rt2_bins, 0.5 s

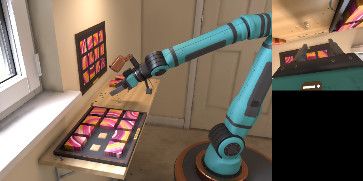R 598 6 917, 79 -14 -59, 18 98 1, 72. Camera 495 991 1372, 1 -91 -42, -100 -1 0

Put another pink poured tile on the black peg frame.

0 126 57 126 128 128 133 88
